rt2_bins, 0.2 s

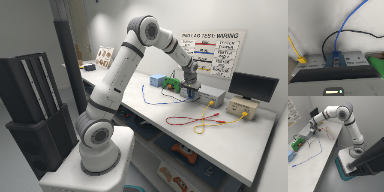R 508 454 51, 21 25 -95, -76 65 1, 15. Base. Camera 299 -367 434, -12 89 -43, 99 12 -2

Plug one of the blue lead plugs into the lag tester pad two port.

0 132 132 128 128 128 128 255 128 128 128
